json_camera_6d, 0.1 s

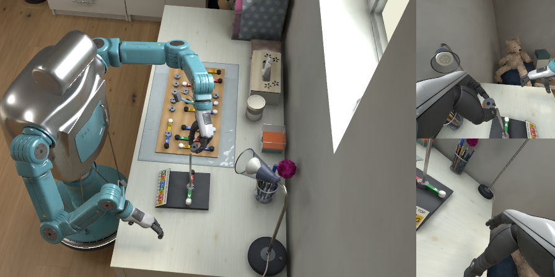R -223 321 1608, -3 57 82, 94 30 -17, 96, tips 15 -12 123, 21 106 124, 4 106 125. L -48 28 1571, -39 70 60, -56 -69 45, 13, tips 15 -27 124, 15 -66 125, 7 -45 63. Base. Camera 1630, 3 -57 -82
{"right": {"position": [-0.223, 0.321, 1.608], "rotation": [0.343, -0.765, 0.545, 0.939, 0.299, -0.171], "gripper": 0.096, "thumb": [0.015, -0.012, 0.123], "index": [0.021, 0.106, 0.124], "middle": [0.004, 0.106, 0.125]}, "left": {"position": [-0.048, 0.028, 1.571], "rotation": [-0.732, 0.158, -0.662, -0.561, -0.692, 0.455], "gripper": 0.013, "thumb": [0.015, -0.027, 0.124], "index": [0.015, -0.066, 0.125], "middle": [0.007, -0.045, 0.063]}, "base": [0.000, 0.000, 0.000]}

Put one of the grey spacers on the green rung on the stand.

{"right": {"position": [-0.223, 0.321, 1.608], "rotation": [0.343, -0.765, 0.545, 0.939, 0.299, -0.171], "gripper": 0.096, "thumb": [0.015, -0.012, 0.123], "index": [0.021, 0.106, 0.124], "middle": [0.004, 0.106, 0.125]}, "left": {"position": [-0.057, 0.038, 1.576], "rotation": [-0.737, 0.153, -0.659, -0.553, -0.696, 0.457], "gripper": 0.000, "thumb": [0.016, -0.045, 0.119], "index": [0.017, -0.049, 0.120], "middle": [0.007, -0.045, 0.063]}, "base": [0.000, 0.000, 0.000]}
